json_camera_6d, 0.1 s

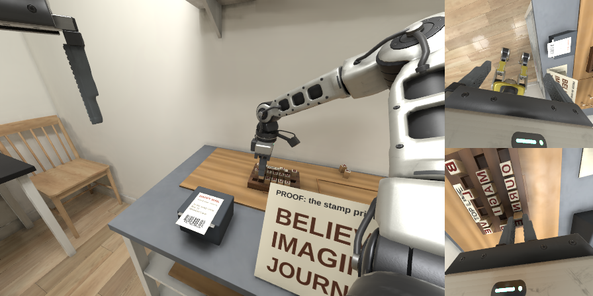R 141 81 566, 0 90 43, -38 40 -84, 17. L -191 -24 144, 0 90 43, 78 -27 56, 110. Base. Camera 397, 0 -90 -43
{"right": {"position": [0.141, 0.081, 0.566], "rotation": [0.925, 0.161, -0.344, -0.380, 0.398, -0.835], "gripper": 0.017}, "left": {"position": [-0.191, -0.024, 0.144], "rotation": [-0.622, -0.338, 0.706, 0.783, -0.269, 0.561], "gripper": 0.110}, "base": [0.000, 0.000, 0.000]}

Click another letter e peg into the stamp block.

{"right": {"position": [0.141, 0.090, 0.570], "rotation": [0.925, 0.162, -0.344, -0.380, 0.399, -0.835], "gripper": 0.009}, "left": {"position": [-0.192, -0.024, 0.144], "rotation": [-0.622, -0.338, 0.706, 0.783, -0.269, 0.561], "gripper": 0.110}, "base": [0.000, 0.000, 0.000]}
